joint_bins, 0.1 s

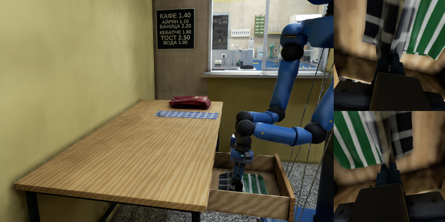R joints -30 16 87 -7 -102 -37, 493 -4 771, 9 -8 -99, 90 -41 11, 6. L joints -6 18 85 -2 -96 -108, 572 172 773, 13 2 -99, -91 40 -11, 10. Torso joints 627. Base. Camera 1085 1190 1359, -18 -95 -25, -98 19 -2

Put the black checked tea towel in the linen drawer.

125 125 128 129 130 132 10 130 123 131 129 129 127 14 128 128 128 128
